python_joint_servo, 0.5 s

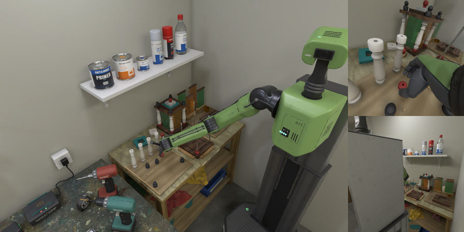R joints 11 41 60 -87 136, 364 -628 53, 20 -28 -94, -81 -59 0, 42, tips 15 19 125, 24 75 125, 7 75 125, -10 40 66. Torso joints 775. Base. Camera 864 262 1067, -46 -67 -58, -80 60 -5
arm.servo_j([0.198, 0.711, 1.043, -1.527, 2.375])
arm.gripper.move(0.042)
arm.move_thumb(0.015, 0.019, 0.125)
arm.move_index(0.024, 0.075, 0.125)
arm.move_middle(0.007, 0.075, 0.125)
arm.move_ring(-0.010, 0.040, 0.066)
torso.move(0.775)
base.move(0.000, 0.000, 0.000)

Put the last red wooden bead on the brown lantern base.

arm.servo_j([0.079, 0.716, 1.085, -1.303, 2.238])
arm.move_thumb(0.015, 0.018, 0.125)
arm.move_middle(0.006, 0.075, 0.125)
